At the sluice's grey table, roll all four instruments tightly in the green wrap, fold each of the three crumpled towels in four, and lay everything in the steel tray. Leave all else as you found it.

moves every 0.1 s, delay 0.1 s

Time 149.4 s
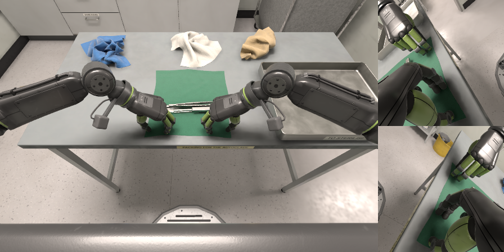C558 R526624323500600500400500500040t515520624i523574625m506575625r490541566l479540559e614578286 L478623325500600500400500500040t515481624i524426625m506426625r490459566l479461560e390573288 E500558

hold
R499502499t500504500i500496500m500495500 L501502499t500493500i500504500m500505500
R497501499t500505500 L502501499
R496501499i500495500m500495500 L504501499i500504500m500505500
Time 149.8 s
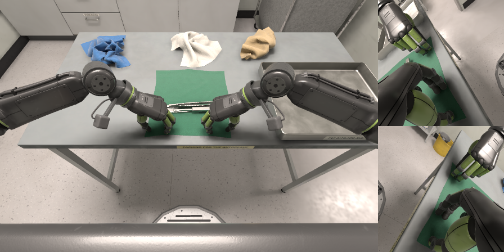C558 R526624323500600500400500500037t515521625i523573625m506572625r490541566l479540559e614578286 L478623325500600500400500500037t515479625i524427625m506428625r490459566l479461560e391573288 E500558

R496501499t500505500i500495500m500495500 L504501499t500494500i500504500m500505500
R497501499t500505500i500496500m500495500 L504501499t500495500i500504500m500505500
R497501499i500496500m500495500 L504501498t500495500i500504500m500505500
R496501499t501505500i500496500m500495500 L504501498t500494500i500504500m500505500
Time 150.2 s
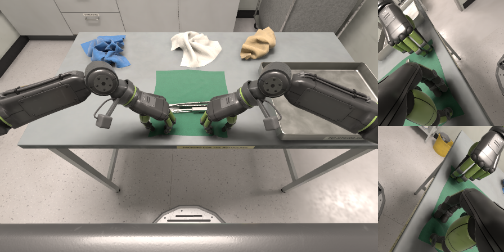C558 R524623323500600500400500500027t514525625i523568625m506567625r490541566l479540559e613578287 L479623325500600500400500500027t515475625i524432625m506434625r490459566l479461560e392573289 E500558

R496501499t501505500i500496500m500495500 L504502499t501494500i500504500m500505500
R497501499t501505500i500496500m500495500 L504502499t501494499i500504500m500505500
R497501499t500505500i500496500m500495500 L504502498t501493499i500504500m500505500
R496501499t500505500i500496500m500495500 L504502498t501493499i500504500m500505500
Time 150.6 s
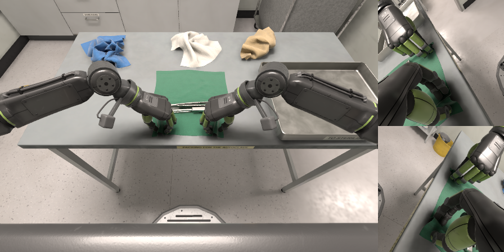C558 R523623323500600500400500500016t515530625i523562625m506560625r490541566l479540559e612579288 L481623325500600500400500500015t515470625i524437625m506440625r490459566l479461560e393573290 E500558

R496501499t500506500i500496500m500495500 L503501499i500504500m500505500
Rt500506500i500495500m500495500 L502501499t500496500i500504500m500505500
Rt500506500i500495500m500495500 Lt500496500i500504500m500505500
Rt501506500i500495500m500495500 Lt500496500i500504500m500505500
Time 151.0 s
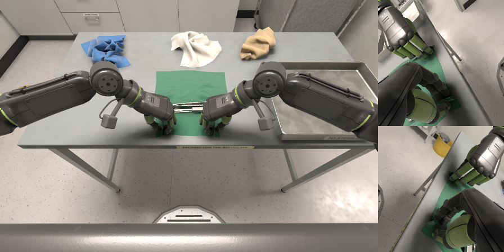C558 R521623323500600500400500500004t514536625i523557625m506554625r490541566l479540559e611579289 L482623325500600500400500500004t515464624i524443625m506447625r490459566l479461560e393574290 E500558

Rt501506500i500495500m500495500 Lt500495500i500504500m500505500
Rt501507500i500495500m500494500 Lt500495500i500505500m500505500
Ri500494499m500495499 Lt500494500i500505500
Rt500505498i500496499m500497498 Lt500496499i500505499m500501499
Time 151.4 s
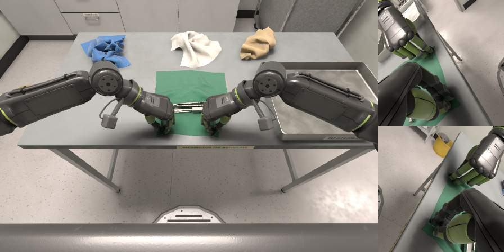C558 R521623323500600501400500500000t515538626i524552626m507551627r490541566l479540559e611579289 L482623325500600500400500500000t515463625i524447626m507450626r490459566l479461560e393574290 E500558

Rt501517494i498493497m499491495r500500499l500500499 Lt500497499i500506499
Rt502530489i496487495m498486492r500500497l500500497 Lt501485495i498505498m499508496r500500498l500500499
Rt504537484i495484493m497482490 Lt502475490i497509496m498513493r500500497l500500497
R501500499r500500497 L500500499t504467485i496512494m497517491l501500497
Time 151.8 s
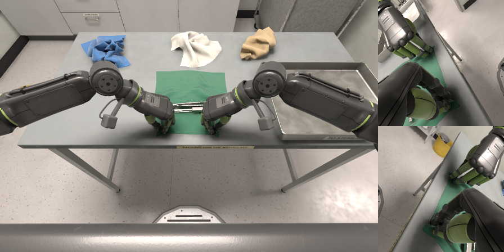C558 R521623323500600500400500500000t514540626i524550626m506551627r490541564l479540557e611579289 L482623325500600500400500500000t515462625i524450625m507450626r490459565l479461559e393574290 E500558

R501497500r500500497l501501498 L500498499r500500497
R500494501l501501498 L500494500r500500497l501499498
R500490501r500500497l501501498 L500490501l501500498
R500487502l500500498 L500488501i494510495r500500497l500500498
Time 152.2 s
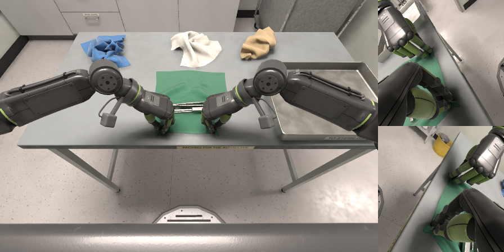C558 R521622323500600500400500500000t514540626i522550626m506551627r490541561l479541555e611578289 L482622325500600500400500500000t515462625i526452624m508451626r490460562l479460556e393573290 E500558

R500486504499500500500r500501497l500500498 L500487503499500500500l500500498
R500486506497500500500l500500498 L500486506497500500500r500500497l500500498
R500486509497500500500r500501498l500501498 L500486508497500500500l500499498
R500486510496500500500r500501498 L500486510496500500500i496512495r500499498l500499498
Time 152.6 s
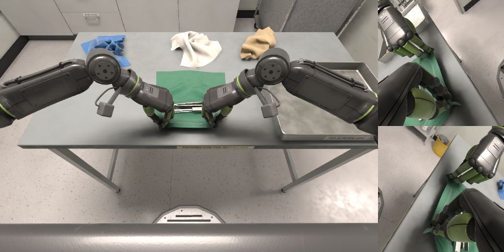C558 R521617325500600498400500500000t514540626i522550626m506551627r490541558l479541553e610576291 L482617327500600498400500500000t515462625i524451625m508451626r490460559l479460554e394571292 E500558

R500487511495500500500 L500487511495500500500
R500488512495500500500r499501499 L500488512495500500500r499499498l500499499
R500489513496500500500 L500490513495500500500t504467485r499499499l500499499
R500491514496500500500 L500491514496500500500
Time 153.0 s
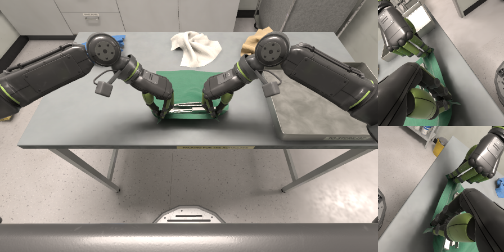C558 R521611331500600490400500500000t514540626i522550626m506551627r490542556l478542551e607574295 L482611332500600490400500500000t515462625i525452625m508451627r490459557l478459552e397569295 E500558

R500493515495500500500 L500492515496500500500r500498499
R500494515495500500500 L500494516495500500500
R500495515496500500500 L500496515496500500500
R500496513497500500500 L500497513497500501500
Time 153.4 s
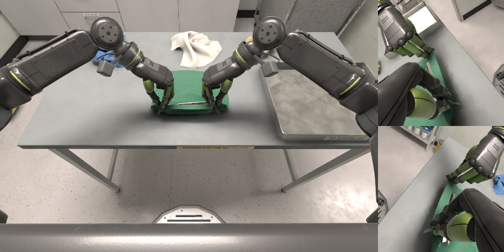C558 R521609337500599483400500500000t514540626i522550626m506551627r489542556l478542551e602573299 L482609339501599483400501500000t515462625i525452625m508451627r490457556l478458551e402569300 E500558

R500497510498500500500 L500497510498500501500
R500498507498500500500 L500498507498500500500
R500499503
L500499501
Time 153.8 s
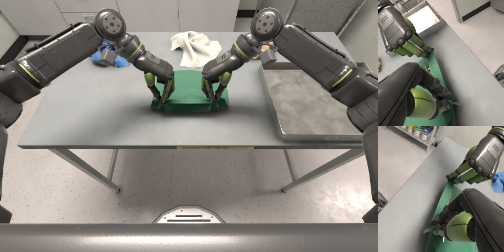C558 R521608342500598479400500500000t514540626i522550626m506551627r489542556l478542551e598572302 L482608343500598479400500500000t515462625i525452625m508451627r490457556l478458551e406568302 E500558

hold
hold
R501500501 L500499500
R500501502499500500500 L500500502499500500500
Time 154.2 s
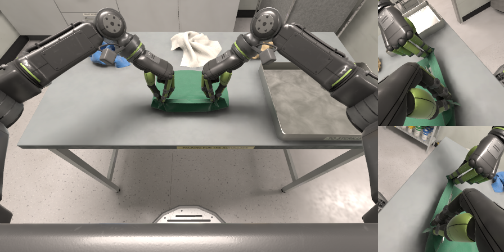C558 R521608342500598479400500500000t514540626i522550626m506551627r489542556l478542551e597572302 L482608343500598479400500500000t515462625i525452625m508451627r490457556l478458551e407568303 E500558

R500502504498500500500 L500502504498500500500
R500502507497500500500 L500503506497500500500e508498505
R500503509496500500500 L500504509497500500500
R500504509496500500500 L500504510496500500500
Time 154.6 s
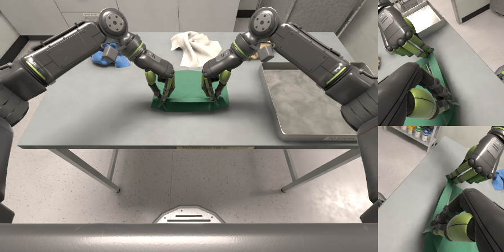C558 R521609345500597476400500500000t514540626i522550626m506551627r489542556l478542551e595573303 L482610346500597476400500500000t515462625i525452625m508451627r490457556l478458551e409568304 E500558

R500505509497500500500 L500505509496500500500
R500505509497500500500 L500505509496500500500
R500505508496500500500 L500505508497500500500
R500506507496500500500 L500505508497500500500
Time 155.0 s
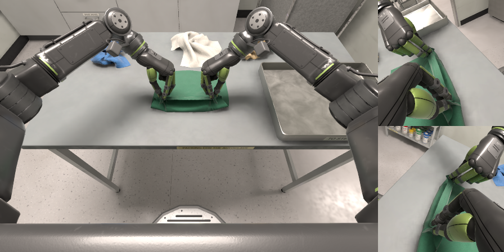C558 R521612349500595470400500500000t514540626i522550626m506551627r489542556l478542551e590573306 L482612350500595470400500500000t515462625i525452625m508451627r490457556l478458551e414569307 E500558

R500506507497500500500 L500506507497500501500
R500506506498500500500 L501507506497500501500
R500507505497500500500 L500507505497500500500
R500507505497500500500 L500507505497500500500
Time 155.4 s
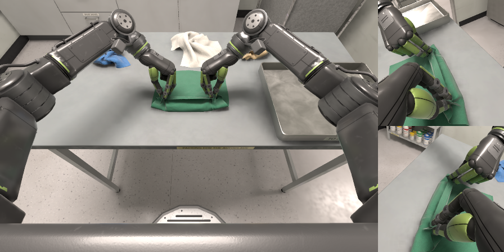C558 R521615352500594465400500500000t514540626i522550626m506551627r489542556l478542551e585573308 L482615353500594465400500500000t515462625i525452625m508451627r490457556l478458551e420570309 E500558

R500506504498500500500 L500506504498500500500
R500505503499500500500 L500505502499500500500
R500504501499500500500 L500504501499500500500
R500502500 L500502500
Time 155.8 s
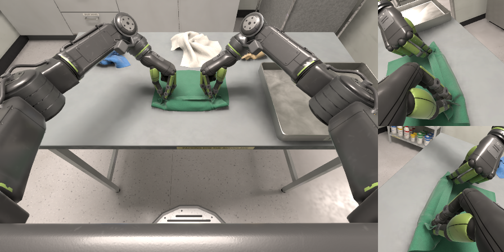C558 R521618354500592462400500500000t514540626i522550626m507551627r489542556l478542551e581574309 L482618355500592462400500500000t515462625i525452625m508451627r490457556l478458551e424570310 E500558

L500500500
R500500499
L500499499500500500500
hold
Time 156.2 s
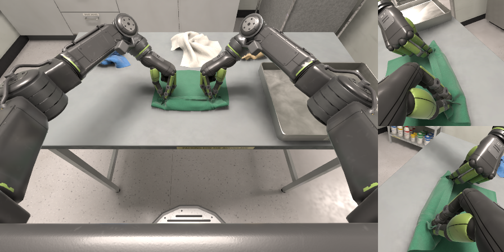C558 R521619354500592462400500500000t514540626i522550626m507551627r489542556l478542551e580574309 L482619355500592461400500500000t515462625i525452625m508451627r490457556l478458551e425571310 E500558

hold
hold
R500499500 L500500499
R500500501 L500500501
R500501502 L500501502
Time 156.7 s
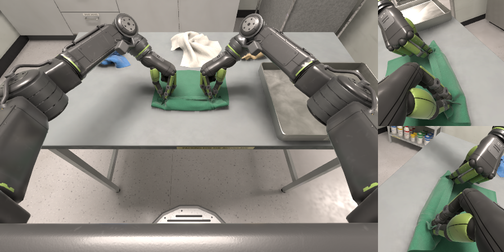C558 R521619354500592462400500500000t514540626i522550626m507551627r489542556l478542551e580574309 L482619355500592461400500500000t515462625i525452625m508451627r490457556l478458551e426571310 E500558

R501501503 L500501503501500500500
R501501503501500500500 L499502503502500500500
R500502502502500499500 L499502503502500500500
R500502502502500499500 L500502502502500500500
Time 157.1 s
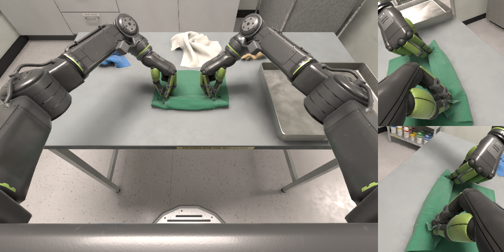C558 R521620356500593462400500500000t514540626i522550626m507551627r489542556l478542551e578574310 L482620357500593462400500500000t515462625i525452625m508451627r490457556l478458551e427571311 E500558

R500502502502500500500 L500502502502500500500
R500502502502500500500 L500502502502500500500
R500501501502500500500 L500501501502500500500
R500500500t504533486i497485493m498483490r500501499
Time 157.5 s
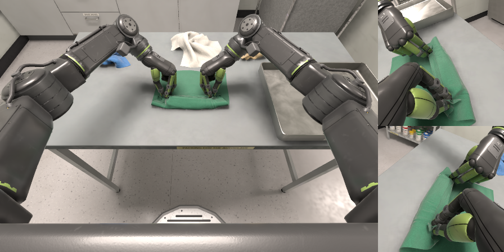C558 R521621357500594465400500500000t514540626i522550626m507551627r489542556l478542551e578574310 L482621359500594465400500500000t515462625i525452625m508451627r490457556l478458551e428571311 E500558

R501500499t503524491i499489496m498487493l500500499 L500500499
Rt502520494i499492497m499489495
hold
Rt501521493i496491497
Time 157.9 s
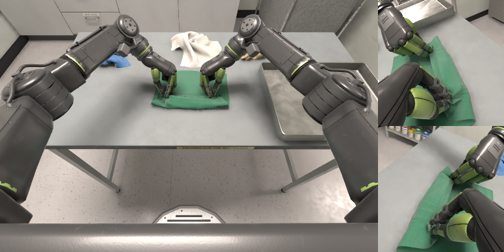C558 R521621358500594466400500500000t516540626i525550626m509551628r490543555l478542551e578574310 L482622359500594466400500500000t515462625i525452625m508451627r490457556l478458551e428571311 E500558

hold
R501499499t501514496i498496499m498495496r500499502l501499501 L498499499t503476490i496505497m497509493r500501502l500501501
R502499500t500499498i500509501m499507497r500499503l501498505 L497499500t501496497i498492500m499494498r500504504l501502503
R503498500t500487498i501517500m499517498r500498508l501498508 L496498500t500512499i500481501m500481500r500502508l501502504
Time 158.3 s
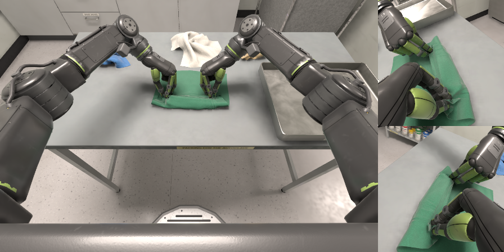C558 R522621358500594466400500500000t515540626i524550626m507552627r490542556l478541551e578574310 L482622359500594466400500500000t514461625i524450625m506450626r490458557l478459552e428571311 E500558

R503498500t500483498i501519499m500517498r500498508l500499505 L497498500t501516499i501481500m501481499r500501505l501502507
R503498500t500485499i499517497 L497498500t500517501i500484500r500500503
R503498500t500493500i499508499m500504500r500499503l500500502 L497498499t500508501i500494500m500495500r500500502
R504498500i499502500r500500502 L497498499t500502500r500500502
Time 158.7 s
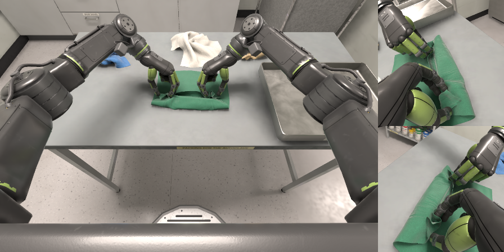C558 R523621358500594466400500500030t515525624i524570625m507569625r490540565l478539557e578573310 L480621360500594466400500500030t515475624i524430625m506430625r490460563l479461559e428571311 E500558

R503498499i500499501 L497498500i500501500r500500502
R502498499l501500501 Lt500499500m500501500r500500502
Rt500501500i500499500
L500498498
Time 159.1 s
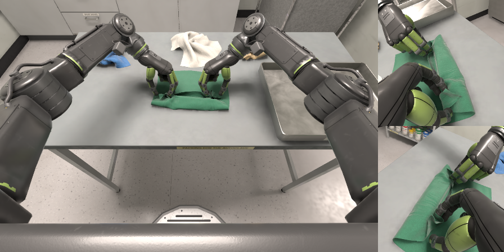C558 R524621359500594466400500500031t515524625i524570626m506569625r490540566l478539559e578573310 L479621360500594466400500500030t515476624i524430625m506430626r490460566l479461559e427570311 E500558

hold
hold
hold
hold
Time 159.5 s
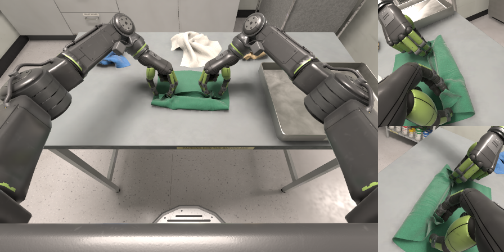C558 R524621359500594466400500500030t515524625i523569625m506569625r490540566l479539559e578573310 L479621360500594466400500500030t515476625i524430625m506431626r490460566l479461559e427570311 E500558

R500498499501500500500 L500498499501500500500
R500496500502500500500e502495501 L500497500502499500500
R501494501504501500500 L499494501504499500500
R502492502506502500500 L498492503506499501500
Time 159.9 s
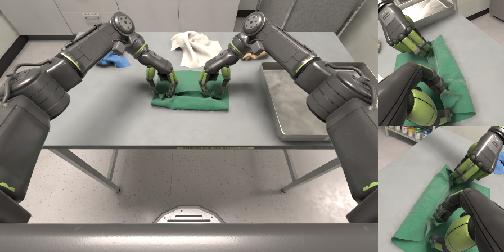C558 R524620359500595468400500500030t515524625i523569625m506569625r490540566l479539559e579572310 L479620360500595468400500499030t515476625i524430625m506431626r490460566l479461559e426570311 E500558

R503490503507502500500 L497490503507498501500
R504489503507503499500 L497490502507496501500e485493497
R505488500507506499500 L495489499507494501500
R508488496507508499500 L492488496507492501500
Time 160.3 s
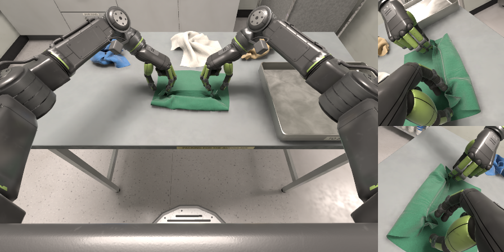C558 R525616361500597477400501505030t515524625i523569625m506569625r490540566l479539559e585571309 L478616362500597477400499495030t515476625i524430625m506431626r490460566l479461559e421568309 E500558

R511488492506511499500 L490488492506489501500
R512488490506512498500 L489488490506488501500
R513488488506513498500 L489488488506487501500
R513488488506514499500 L488488488506486501500
